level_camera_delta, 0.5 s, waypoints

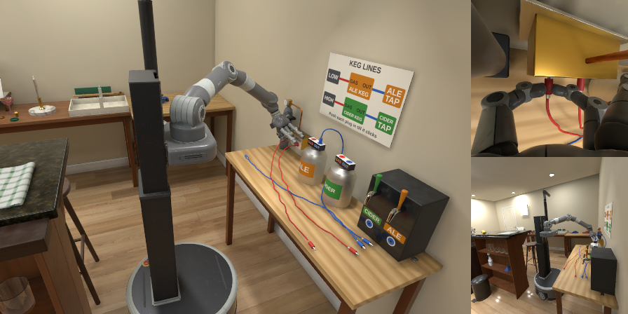R 359 740 1649, 49 86 -14, 37 -35 -86, 8, tips 0 -18 157, 30 126 156, 0 13 160, -30 126 156. Base. Camera 1610, 2 47 88, 100 -4 0

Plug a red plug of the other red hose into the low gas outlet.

R518497508500499500492t500521486i500500500m500467474r500500500 B500500500
